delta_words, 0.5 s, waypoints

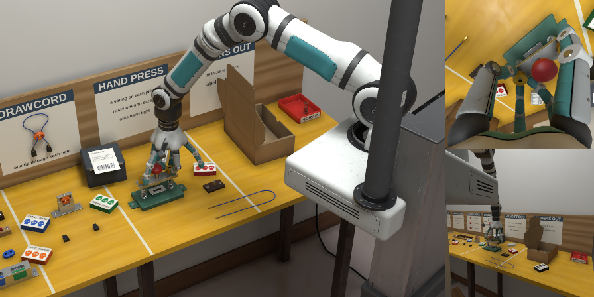R -153 1276 1652, -1 100 -1, -46 0 89, 26, tips 0 -20 146, 89 -29 145, 13 17 147, -12 17 146, -89 -29 145. Base. Camera 1370, 0 59 81, 100 0 0

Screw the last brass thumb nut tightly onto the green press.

R left 16 down 1 near 10 tipnear 3 cw 14 tipleft 4 open 9t500495500i512496493m501502500r498502500l488496493 B500500500
